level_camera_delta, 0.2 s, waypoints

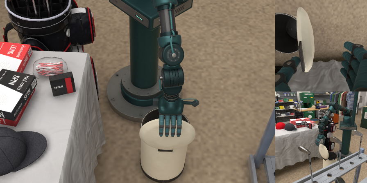R 129 1257 944, 1 99 -11, -4 -11 -99, 93, tips 0 -57 144, 35 55 147, 12 55 147, -12 55 147, -35 55 147. Camera 1885, 0 75 66, 100 0 0

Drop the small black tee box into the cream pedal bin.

R500483504500500500496t500504501i500497500m500497500r500497500l500497500
